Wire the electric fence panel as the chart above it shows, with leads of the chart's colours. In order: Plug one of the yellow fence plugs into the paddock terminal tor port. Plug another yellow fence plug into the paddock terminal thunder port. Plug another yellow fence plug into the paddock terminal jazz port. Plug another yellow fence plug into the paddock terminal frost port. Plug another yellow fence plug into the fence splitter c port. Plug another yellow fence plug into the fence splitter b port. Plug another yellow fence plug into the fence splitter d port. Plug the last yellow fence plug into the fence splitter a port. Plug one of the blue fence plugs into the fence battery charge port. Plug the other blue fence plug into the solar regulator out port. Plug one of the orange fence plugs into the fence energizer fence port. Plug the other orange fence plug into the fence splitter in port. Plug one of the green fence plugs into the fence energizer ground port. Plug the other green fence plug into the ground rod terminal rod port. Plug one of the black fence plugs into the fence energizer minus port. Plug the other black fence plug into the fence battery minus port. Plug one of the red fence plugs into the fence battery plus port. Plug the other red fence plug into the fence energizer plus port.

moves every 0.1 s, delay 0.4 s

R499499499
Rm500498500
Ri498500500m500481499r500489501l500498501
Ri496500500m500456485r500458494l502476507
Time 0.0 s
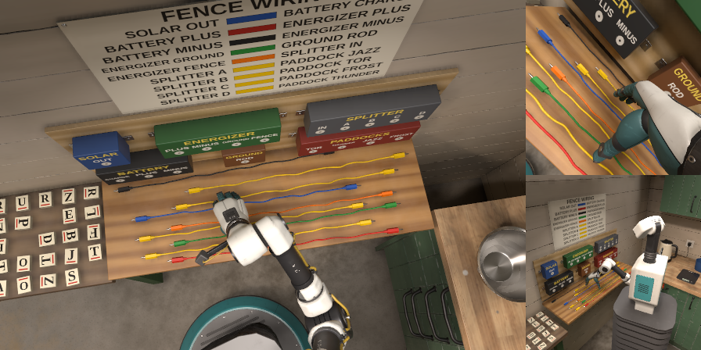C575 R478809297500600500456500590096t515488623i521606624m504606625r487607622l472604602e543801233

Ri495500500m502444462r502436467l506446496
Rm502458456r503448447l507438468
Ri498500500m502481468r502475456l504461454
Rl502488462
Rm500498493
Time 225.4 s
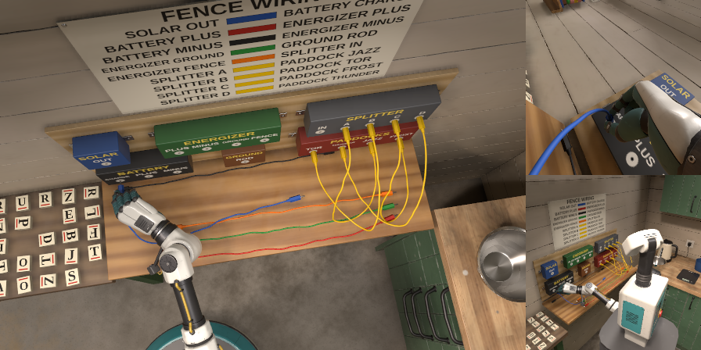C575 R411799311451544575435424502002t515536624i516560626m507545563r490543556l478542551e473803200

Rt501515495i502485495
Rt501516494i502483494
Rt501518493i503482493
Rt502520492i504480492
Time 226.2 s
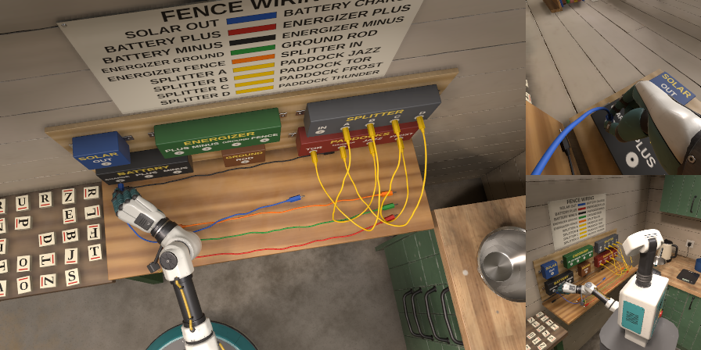C575 R411799312451544575435424502001t515537624i516560626m507545562r490543556l478542551e473802201

R497499510t505535481i506465480
R498499510
R498500511
R498500512
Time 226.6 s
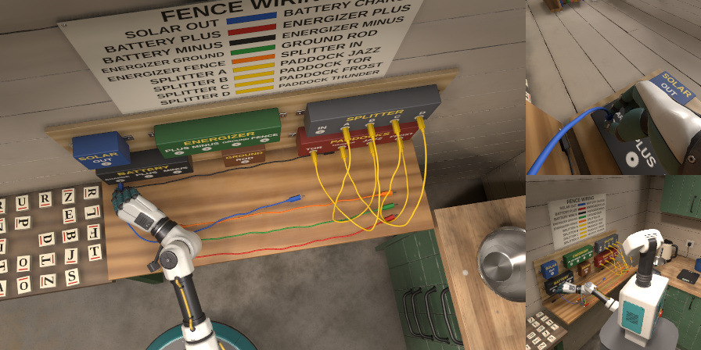C575 R411799313451544575435424502000t515537624i516559626m507545562r490543556l478542551e473802202

hold
hold
R498501507
hold
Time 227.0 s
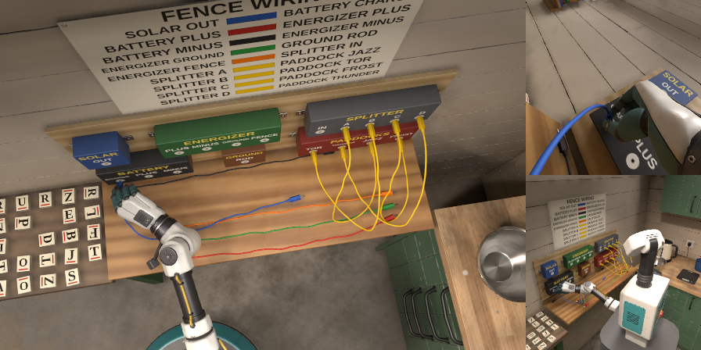C575 R410799314451544575435424502000t519537624i516558625m507545562r490543556l478542551e473801205

hold
R499501504t500530486i505473487
R499501500t499524490i504479491
R499501499t498519493i503483494
R499501498t498516495i502485495
R500500498t498514496i502487496
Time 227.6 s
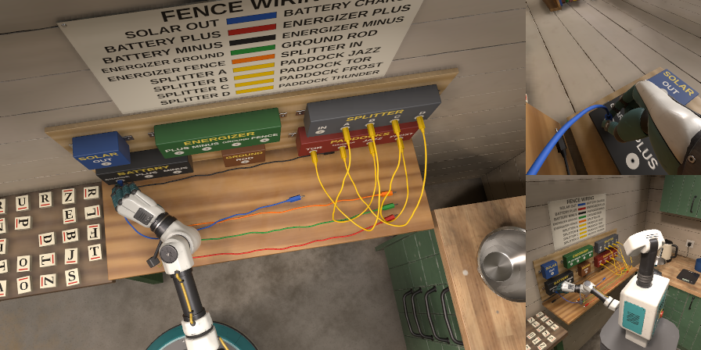C575 R410799315451544575435424502000t519536624i516557625m507545562r490543556l478542551e473801205

R500500497t499512496i502488496
Rt500511496i502489496
Rt500507498i501493498
Rt501507498i501492498m500499501r500500501l500500501
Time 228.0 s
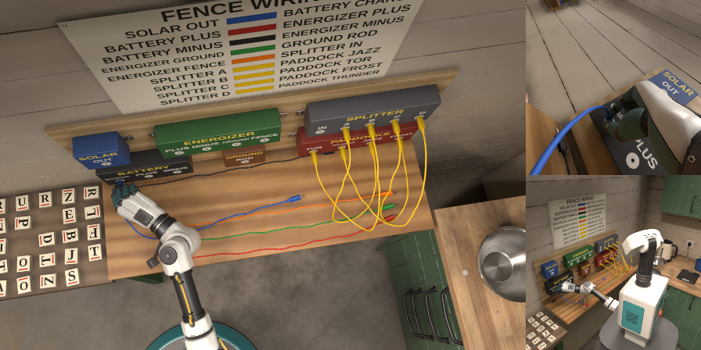C575 R410799315451544575435424502001t517536625i516559625m507545562r490543556l478542551e473801203

Rt501508498
Rt501505498i501494498m500499502
Rt501506498i501493498m500500502r500499501l501499501
Rt501505499i501495499
